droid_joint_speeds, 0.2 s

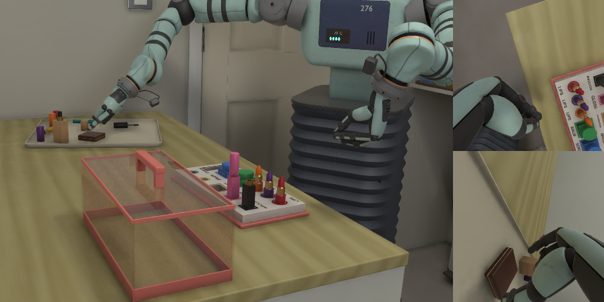R joints 15 89 -43 96 24 -40 53, 447 -598 849, 11 -63 -77, 98 18 0, 46, tips 13 -1 104, 13 80 105, 5 36 62. L joints 68 22 -16 46 102 -123 146, 623 114 954, -10 -88 -47, -4 -47 88, 0, tips 10 -34 103, 18 -38 104, 3 -42 105. Torso joints 262. Base. Camera 1614 347 1195, -87 -41 -27, -43 90 4

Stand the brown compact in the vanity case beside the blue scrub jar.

[0.00, -0.33, -0.02, -0.38, -0.26, 0.11, -0.06, 0.51, 0.000, 0.027, 0.005, 0.000, -0.028, 0.006, 0.000, 0.001, -0.007, -0.01, 0.00, 0.00, 0.01, 0.01, -0.01, 0.01, 1.00, 0.000, 0.000, 0.000, 0.000, 0.000, 0.000, 0.000, 0.000, 0.000, 0.000, 0.000, 0.000, 0.00]
